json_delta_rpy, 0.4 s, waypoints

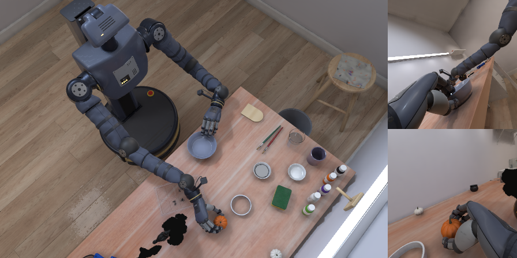R 883 -193 36, 78 31 -55, 53 -80 29, 48, tips 16 16 124, 21 76 125, 3 80 126, -13 74 121, -27 75 109. L 552 67 32, 32 -72 -62, -25 57 -78, 2, tips 15 -37 124, 21 -56 125, 4 -53 126, -13 -59 122, -28 -52 109. Camera 1001 -390 1505, -31 27 -91, 73 69 -4

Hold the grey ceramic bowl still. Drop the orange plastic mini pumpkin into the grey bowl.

{"right": {"position": {"x": -30.7, "y": 20.1, "z": 58.4}, "rotation": {"roll": -1.4, "pitch": -0.5, "yaw": 6.8}, "grip": 0.34, "thumb": {"thumb_x": -2.0, "thumb_y": 13.0, "thumb_z": -2.0}, "index": {"index_x": -0.7, "index_y": -6.7, "index_z": -0.8}, "middle": {"middle_x": 0.5, "middle_y": -6.3, "middle_z": -1.0}, "ring": {"ring_x": 0.3, "ring_y": -1.9, "ring_z": -0.4}, "little": {"little_x": 0.1, "little_y": -0.2, "little_z": 0.0}}, "left": {"position": {"x": -0.1, "y": 0.2, "z": 0.6}, "rotation": {"roll": -0.2, "pitch": 0.0, "yaw": 0.1}, "grip": 0.00, "thumb": {"thumb_x": 0.8, "thumb_y": -13.2, "thumb_z": -4.6}, "index": {"index_x": -0.7, "index_y": 5.2, "index_z": -2.1}, "middle": {"middle_x": 0.3, "middle_y": 4.1, "middle_z": -1.8}, "ring": {"ring_x": 0.3, "ring_y": 2.8, "ring_z": -0.9}, "little": {"little_x": 0.1, "little_y": 0.0, "little_z": 0.0}}}
